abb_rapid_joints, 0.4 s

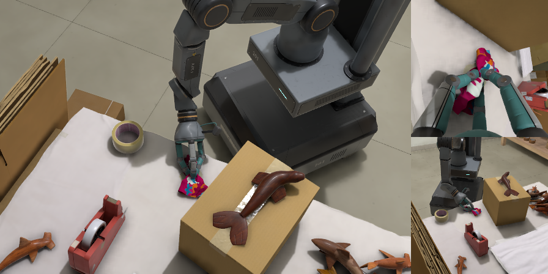R joints -1 62 116 89 66 -135, 540 208 416, 26 80 -54, 91 -1 42, 1, tips 0 -9 148, 8 4 149, -7 4 149. Torso joints 147. Camera 906 801 1708, -30 -45 -84, -89 46 7
MoveAbsJ [-0.9,61.9,115.8,89.4,66.3,-135.5], vmax, fine, tool0;
g_MoveTo 0.6;
Set_thumb [0.0,-8.5,147.8];
Set_index [7.6,4.2,148.7];
Set_middle [-6.7,4.0,149.2];
Set_torso [147.5];

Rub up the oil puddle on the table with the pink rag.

MoveAbsJ [-0.1,62.6,111.4,86.5,65.1,-130.6], vmax, fine, tool0;
g_MoveTo 47.5;
Set_thumb [0.0,22.6,125.4];
Set_index [-30.0,-17.0,112.1];
Set_middle [33.5,-19.1,110.4];
